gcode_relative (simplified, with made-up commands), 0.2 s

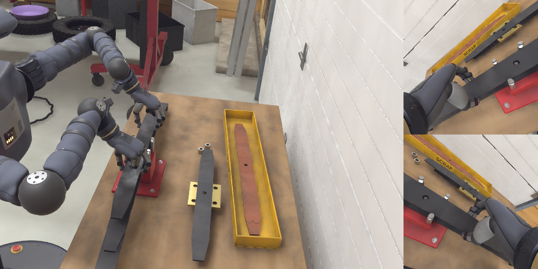R 489 -13 133, 1 3 -100, 100 2 1, 44, tips 15 17 125, 23 75 126, 6 76 125, -10 42 56, -22 42 51. L 483 239 132, 1 -3 -100, -100 -2 -1, 44, tips 15 -17 124, 24 -75 125, 6 -76 125, -10 -43 56, -22 -42 51. Base. Camera 731 -982 892, -4 85 -53, 99 10 8

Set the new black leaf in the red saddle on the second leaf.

T1 G91 G1 X-0.2 Y0.1 Z-4.4 A0.0 B0.0 C0.0 S29.3
T1 M100 (middle) 0.6 0.8 1.0
T1 M100 (ring) -0.9 0.8 -1.0
T2 G91 G1 X-0.2 Y-0.5 Z-3.7 A0.0 B0.0 C0.0 S29.2
